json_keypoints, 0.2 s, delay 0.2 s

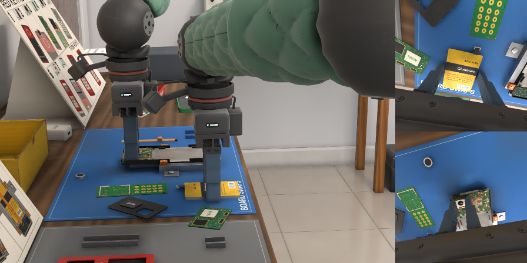R 710 -206 32, 0 0 -100, -17 -99 0, 16. L 607 -72 13, 0 0 -100, -16 -99 0, 64. Camera 798 806 364, -18 -94 -29, -98 20 -2
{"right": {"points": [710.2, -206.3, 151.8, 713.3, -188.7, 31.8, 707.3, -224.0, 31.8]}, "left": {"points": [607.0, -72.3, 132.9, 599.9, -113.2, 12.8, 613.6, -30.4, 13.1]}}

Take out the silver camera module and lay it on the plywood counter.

{"right": {"points": [701.7, -211.5, 171.8, 703.6, -201.9, 51.8, 700.2, -221.6, 51.8]}, "left": {"points": [609.5, -60.3, 154.5, 601.7, -101.5, 34.5, 617.6, -19.2, 34.5]}}
